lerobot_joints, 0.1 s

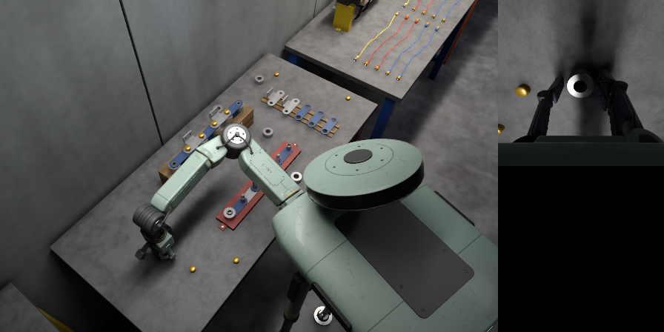R joints -3 108 -88 107 -72 87 2, 478 400 22, 0 -1 -100, 96 29 0, 59. Torso joints 596. Base. Camera -113 471 1259, 47 -33 -81, -58 -82 0
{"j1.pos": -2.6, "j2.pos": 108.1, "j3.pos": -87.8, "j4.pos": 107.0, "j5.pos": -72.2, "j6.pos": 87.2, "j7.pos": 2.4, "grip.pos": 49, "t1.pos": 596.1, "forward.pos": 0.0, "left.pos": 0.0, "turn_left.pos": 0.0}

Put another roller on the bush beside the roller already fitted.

{"j1.pos": -2.6, "j2.pos": 108.1, "j3.pos": -87.8, "j4.pos": 107.0, "j5.pos": -72.2, "j6.pos": 87.2, "j7.pos": 2.4, "grip.pos": 16, "t1.pos": 596.1, "forward.pos": 0.0, "left.pos": -0.2, "turn_left.pos": 0.0}
